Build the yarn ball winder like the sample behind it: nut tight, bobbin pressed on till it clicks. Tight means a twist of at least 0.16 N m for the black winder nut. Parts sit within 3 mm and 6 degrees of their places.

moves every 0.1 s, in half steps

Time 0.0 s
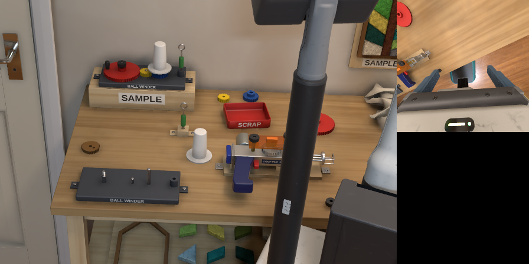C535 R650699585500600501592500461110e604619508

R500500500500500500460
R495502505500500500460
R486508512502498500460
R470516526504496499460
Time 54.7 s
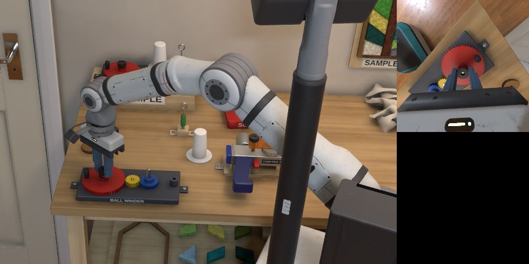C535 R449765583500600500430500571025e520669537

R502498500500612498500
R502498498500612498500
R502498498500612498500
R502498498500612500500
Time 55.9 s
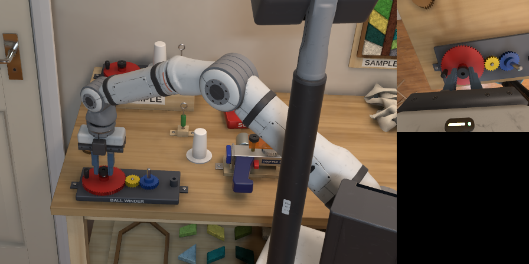C535 R449765583500600500599500484025e520669537

R500500498500612498500
R500500498500612498500
R500500498500612498500
R500500498500612498500
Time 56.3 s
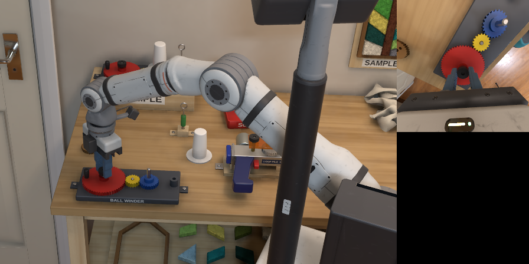C535 R449765583500600500554500416025e520669537

R500500498500612498500
R500500498500612500500
R500500498500604500500
R500500498500566500500
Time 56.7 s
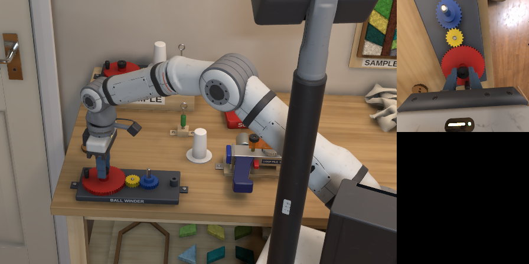C535 R449765583500600500475500403025e520669537

hold
hold
hold
R500498500500500500511
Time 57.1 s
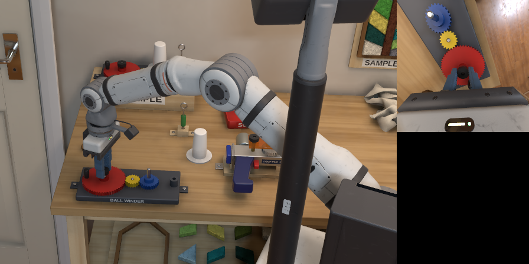C535 R449765583500600500465500406025e520669537

hold
hold
R500500500
R500500500500474500500
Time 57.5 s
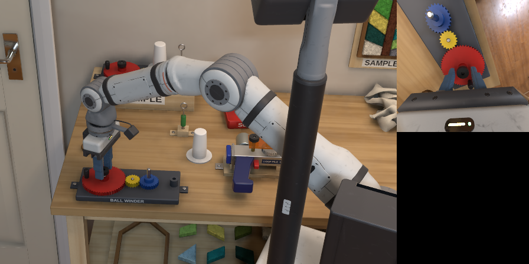C535 R449765583500600500467500406036e520669537

R500500500500430500500
R500500500500400500500
R500500500500390500500
R502500500500388500500
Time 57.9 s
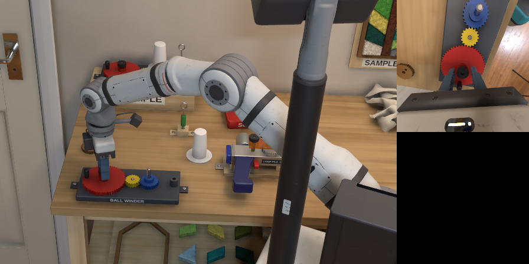C535 R449765583500600500539500408036e520669537

R502500500498388500500
R500498500498388500500
R500500500500388502500
R500500500500388502500
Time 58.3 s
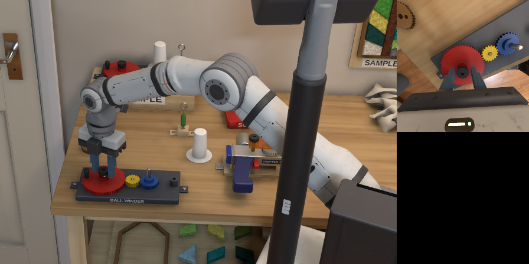C535 R449765583499600500595501467036e520669537

R500498500500388500500
R500500500498388500500
R500500498498388500500
R500500500500388500500
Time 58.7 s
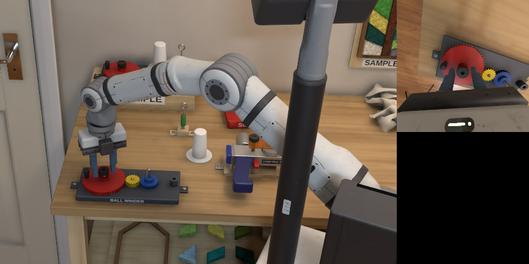C535 R449765583500600500587500549036e520669537

R500500500500388500500
R500500500500388500500
R500500500500388500500
R500498500500388500500
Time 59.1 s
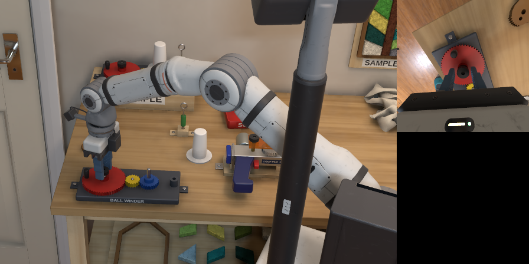C535 R449765583500600500522500598036e520669537

R500498500498388500500
R500500500498388500500
R502500500500388502500
R500498500500388502500
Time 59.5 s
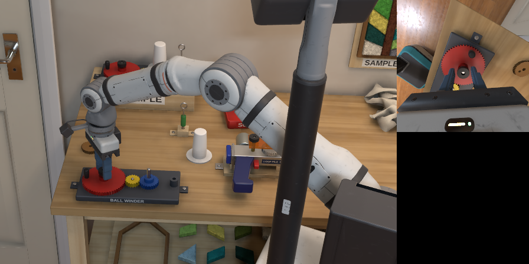C535 R449765583500600500442500582036e520669537

R500498500500390500500
R500502500500388500500
R500500500500388500500
R500498500500388500500
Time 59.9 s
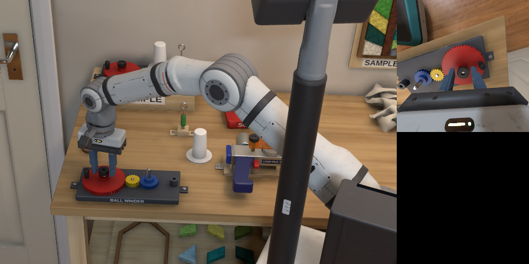C535 R449765583500600500401500512036e520669537

R500500500498388500500
R500500500498388500500
R502500500500388502500
R500498500500414502500
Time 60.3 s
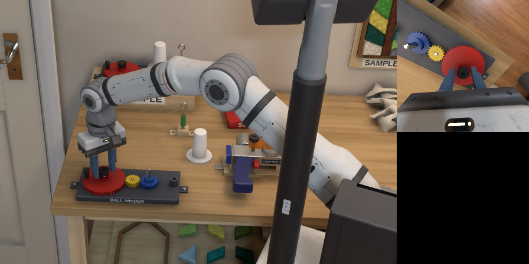C535 R449765583500600500423500436036e520669537

R500498500500458500500
hold
hold
R500500500500500500464
hold
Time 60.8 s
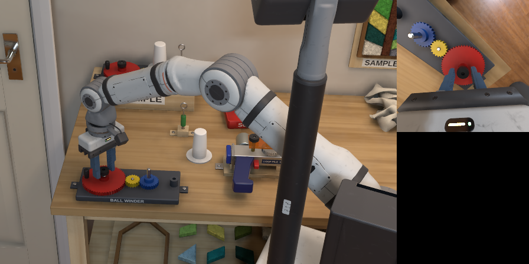C535 R449765583500600500431500428036e520669537

hold
hold
hold
hold
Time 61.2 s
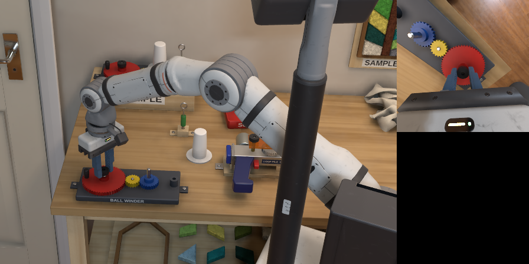C535 R449765583500600500431500428026e520669537

R500500500500526500500
R500500500500570500500
R500500500500602500500
R500500500500610500500
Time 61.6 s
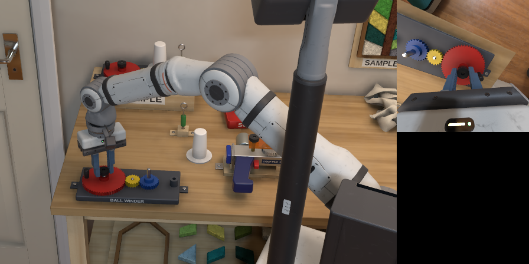C535 R449765583500600500406500465026e520669537

R502500500500612500500
R502500500502612498500
R502500500500612498500
R502500500500612498500
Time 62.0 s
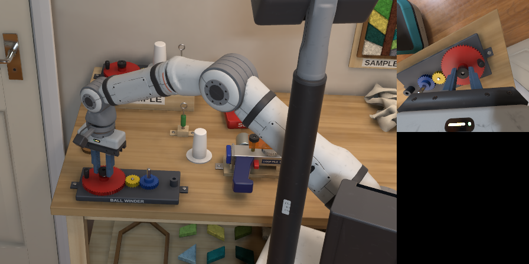C535 R449765583500600500411500546026e520669537

R502500500500612498500
R502500500500612498500
R502500498500612498500
R502500498500612498500
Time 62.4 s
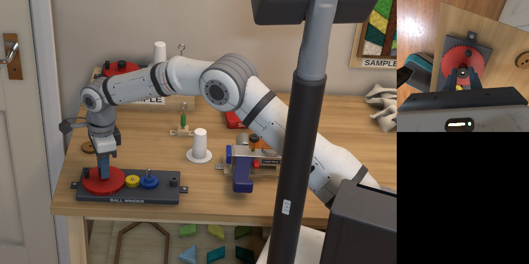C535 R449765583499600500475500597026e520669537

R502500498500612498500
R502500498500612498500
R502500498500612498500
R502500498500612498500
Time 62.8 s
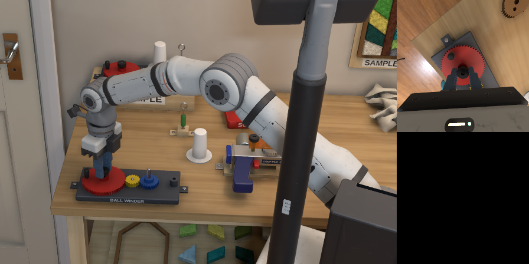C535 R449765583499600500555500583026e520669537

R502500498500612498500
R502500498500612498500
R502500498500612498500
R502500498500612498500
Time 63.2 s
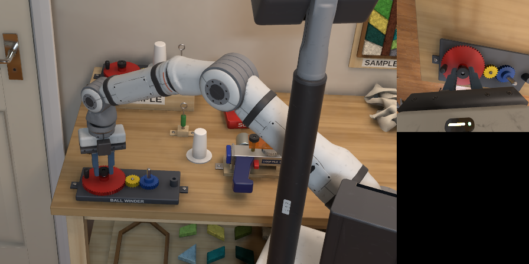C535 R449765583499600500599501515026e520669537

R502500498500612498500
R502500498500612498500
R500500498500612498500
R500500498500612498500
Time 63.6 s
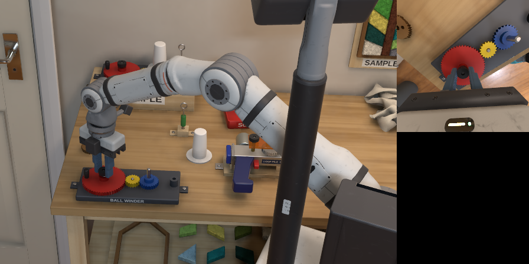C535 R449765583499600501577501436026e520669537

R500500498500612498500
R500500498500612500500
R500500498500612500500
R500500498500612500500
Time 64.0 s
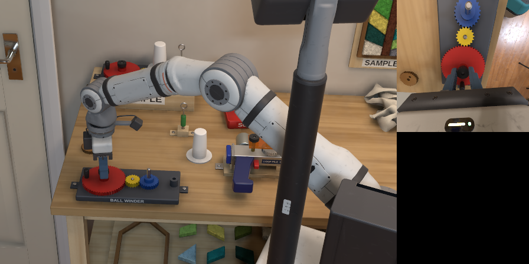C535 R449765583500600501504501400026e520669537

R500500498500586500500
R500500498500542500500
hold
hold
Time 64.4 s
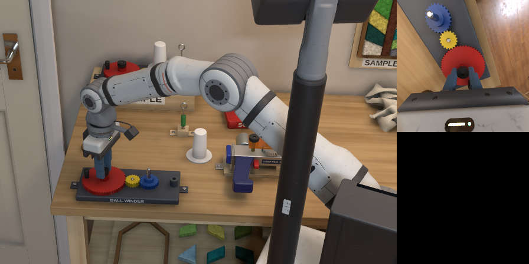C535 R449765583500600500465500406026e520669537

R500500500500500500510
hold
hold
hold
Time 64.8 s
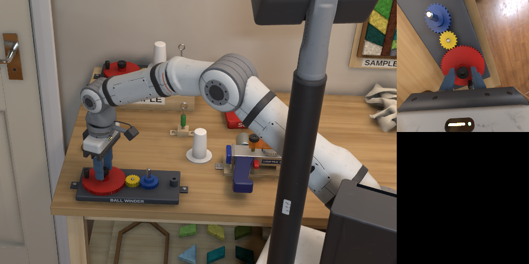C535 R449765583500600500465500406036e520669537

R500498500500492500500
R500498500500452500500
R500500500500410500500
R500500500498392500500
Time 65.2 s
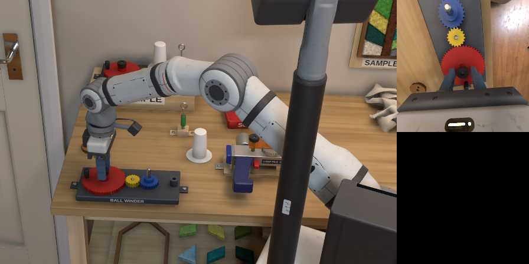C535 R449765583500600501499501400036e520669537

R500500500498390500500
R500500500500388500500
R500498500500388502500
R500498500498388502500
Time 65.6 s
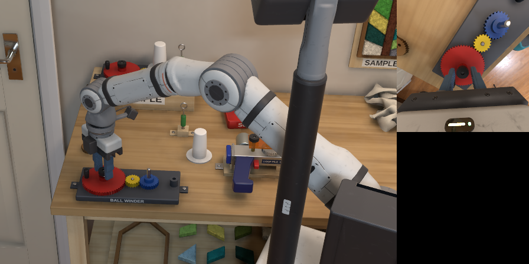C535 R449765583500600500573500432036e520669537

R502500500498388500500
R500502500500388500500
R500500500500388500500
R500500500500388500500
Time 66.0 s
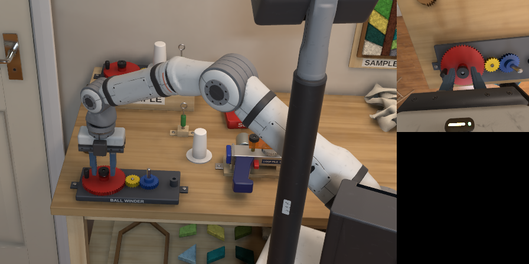C535 R449765583500600500600500509036e520669537

R500500500500388500500
R500500498498388500500
R500498500498388500500
R500498500500388502500
